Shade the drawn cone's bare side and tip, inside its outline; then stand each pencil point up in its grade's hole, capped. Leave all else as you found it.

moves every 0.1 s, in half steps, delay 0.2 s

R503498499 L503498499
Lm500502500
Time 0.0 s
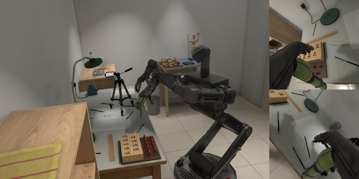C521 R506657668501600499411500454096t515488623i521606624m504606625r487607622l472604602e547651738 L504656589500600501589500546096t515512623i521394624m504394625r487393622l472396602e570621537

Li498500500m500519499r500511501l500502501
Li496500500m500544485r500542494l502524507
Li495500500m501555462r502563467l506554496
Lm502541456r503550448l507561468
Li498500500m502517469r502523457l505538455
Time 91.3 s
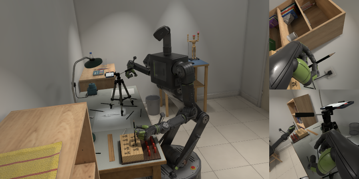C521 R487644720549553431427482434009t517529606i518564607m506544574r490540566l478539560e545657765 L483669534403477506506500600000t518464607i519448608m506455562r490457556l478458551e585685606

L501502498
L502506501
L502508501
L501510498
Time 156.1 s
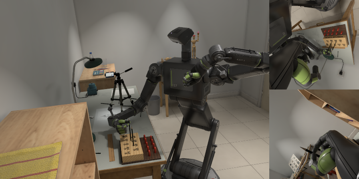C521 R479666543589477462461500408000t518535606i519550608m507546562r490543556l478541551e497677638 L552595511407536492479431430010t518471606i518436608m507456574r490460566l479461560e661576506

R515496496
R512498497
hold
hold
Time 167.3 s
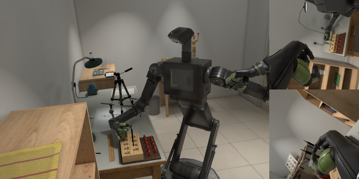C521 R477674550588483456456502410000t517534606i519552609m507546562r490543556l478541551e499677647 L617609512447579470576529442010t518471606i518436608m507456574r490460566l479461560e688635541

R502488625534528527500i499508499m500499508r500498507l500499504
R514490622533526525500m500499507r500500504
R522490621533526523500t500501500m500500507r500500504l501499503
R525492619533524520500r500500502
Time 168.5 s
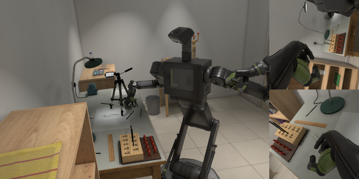C521 R481679620539560430408528473010t518529606i517565608m507544574r490540566l478539560e550655692 L618609512447579470576529441010t518471606i518436608m507456574r490460566l479461560e688635541

R422436454504514455500
R440416469500504453500
R459416483498496457500
R474430490497494465500
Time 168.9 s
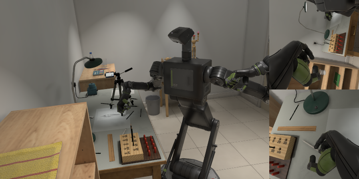C521 R465673610542555428415552490010t518529606i517565608m507544574r490540566l478539560e518657692 L617609512447579470576528441010t518471606i518436608m507456574r490460566l479461560e688635541

R482448491496496476500
R489470495497498488500
hold
hold
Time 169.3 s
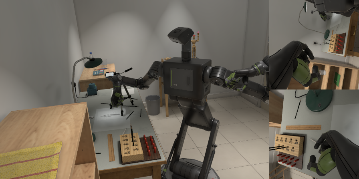C521 R460659608555542428429569486010t518529606i517565608m507544574r490540566l478539560e504651691 L617609512447579470576528441010t518471606i518436608m507456574r490460566l479461560e688635541

hold
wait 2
R498502495
R496504494
hold
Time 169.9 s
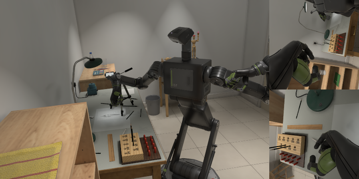C521 R460658608556541428430570486010t518529606i517565608m507544574r490540566l478539560e504651691 L617609512447579470576528441010t518471606i518436608m507456574r490460566l479461560e688635541

hold
hold
B502502501
B508506503
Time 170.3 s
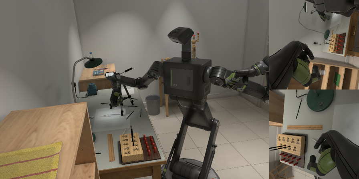C521 R460659608556541428430570486010t518529606i517565608m507544574r490540566l478539560e503651691 L617609512447579470576528441010t518471606i518436608m507456574r490460566l479461560e688635541

B515512506
B523519509
R501498489 B530525512
B536530514
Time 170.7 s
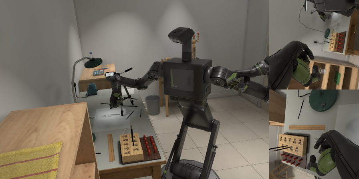C521 R460659601557541429430570485010t518529606i517565608m507544574r490540566l478539560e502651686 L618608508448579469577528442010t518471606i518436608m507456574r490460566l479461560e689635538

B541535516
B546538518
B549541519
B551543520
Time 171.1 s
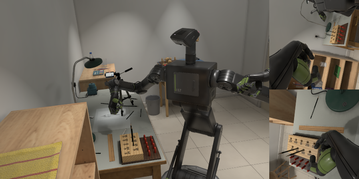C521 R462659569560541432431570481010t518529606i517565608m507544574r490540566l478539560e499651655 L625609484449579466580528447010t518471606i518436608m507456574r490460566l479461560e694635517

B552543521
B551543521
B550543520
B548541519
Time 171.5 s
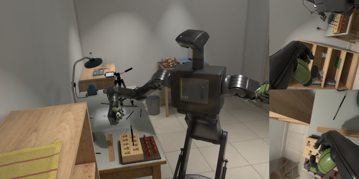C521 R466659532565541436432570477010t518529606i517565608m507544574r490540566l478539560e498651621 L634609457451579463583528452010t518471606i518436608m507456574r490460566l479461560e701635495

B545537518
B540533516
B535529514
B529524511
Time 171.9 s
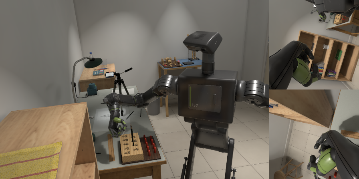C521 R471659503568542439433570474010t518529606i517565608m507544574r490540566l478539560e499651597 L643609437453579461585529456010t518471606i518436608m507456574r490460566l479461560e707635480

B522518509
B514512506
B507506503
hold
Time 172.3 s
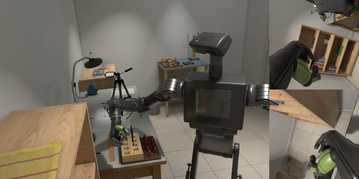C521 R475659484570542442434570472010t518529606i517565608m507544574r490540566l478539560e500651577 L649609423454579460586529459010t518471606i518436608m507456574r490460566l479461560e712635468

hold
hold
hold
hold
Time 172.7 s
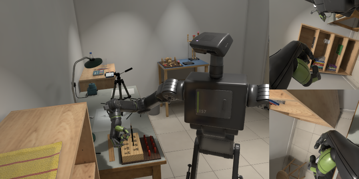C521 R475659483570541441434570471010t518529606i517565608m507544574r490540566l478539560e500651574 L649609424455579459587528459010t518471606i518436608m507456574r490460566l479461560e713635466

hold
hold
hold
R481510515510512503500
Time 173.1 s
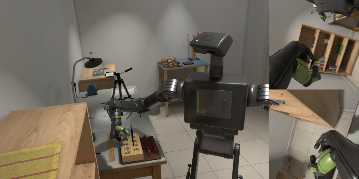C521 R475659483570541441434570471010t518529606i517565608m507544574r490540566l478539560e500651574 L649609423455579459587528459010t518471606i518436608m507456574r490460566l479461560e713635466

R462520533521528503500
R446528547529538505500
R436534554533546505500
R432538558537550507500
